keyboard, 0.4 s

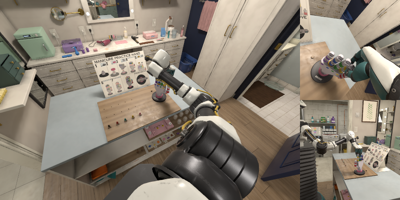R 113 467 643, 4 100 -2, 52 -1 86, 4, tips 16 34 124, 16 60 125, 7 45 62, -10 43 56, -22 42 51. Base. Head -48 46. Camera 678, 1 73 69, 100 -1 0

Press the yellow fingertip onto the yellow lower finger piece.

> d1 r13 w2 x4
